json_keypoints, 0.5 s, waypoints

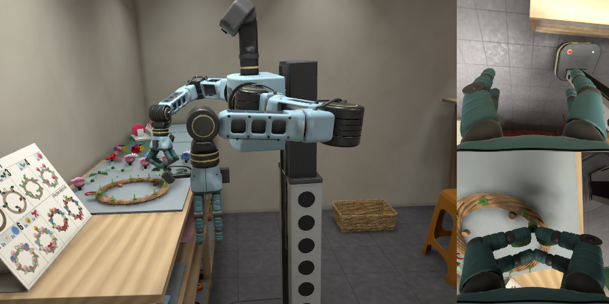R 389 -187 85, 4 8 -100, -91 41 -1, 4, tips 19 -10 109, 19 11 109, -19 6 108, -19 -6 108. L 203 500 159, 0 0 -100, 0 -100 0, 112, tips 19 66 131, 19 -66 131, -19 -66 131, -19 66 131. Base. Camera 185 1267 513, -4 -97 -25, -100 5 -5
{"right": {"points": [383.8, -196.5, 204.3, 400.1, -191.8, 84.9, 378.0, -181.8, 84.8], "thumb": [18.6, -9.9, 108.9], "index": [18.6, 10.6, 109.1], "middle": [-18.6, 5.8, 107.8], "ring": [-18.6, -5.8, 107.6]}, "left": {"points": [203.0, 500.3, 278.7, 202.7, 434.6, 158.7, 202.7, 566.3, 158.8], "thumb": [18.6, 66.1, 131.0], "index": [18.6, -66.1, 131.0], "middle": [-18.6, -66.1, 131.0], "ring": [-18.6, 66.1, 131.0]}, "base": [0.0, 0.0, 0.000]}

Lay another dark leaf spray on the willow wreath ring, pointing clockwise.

{"right": {"points": [379.7, -130.3, 197.9, 390.8, -118.6, 78.6, 370.9, -116.7, 78.6], "thumb": [18.6, -5.0, 105.8], "index": [18.6, 3.6, 104.1], "middle": [-18.6, 1.1, 104.8], "ring": [-18.6, -2.8, 104.6]}, "left": {"points": [202.8, 501.2, 278.3, 202.7, 435.2, 158.4, 202.6, 566.9, 158.3]}}
